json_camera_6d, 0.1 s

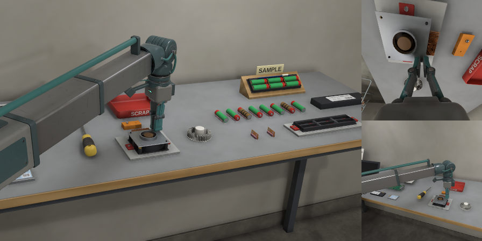R -71 13 1516, -7 90 42, -55 -39 74, 6. Camera 1501, 7 -91 -42
{"arm": {"position": [-0.071, 0.013, 1.516], "rotation": [-0.834, 0.179, -0.521, -0.547, -0.389, 0.742], "gripper": 0.006}}

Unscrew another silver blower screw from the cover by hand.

{"arm": {"position": [-0.072, 0.013, 1.516], "rotation": [-0.245, 0.387, -0.889, -0.967, -0.165, 0.195], "gripper": 0.000}}
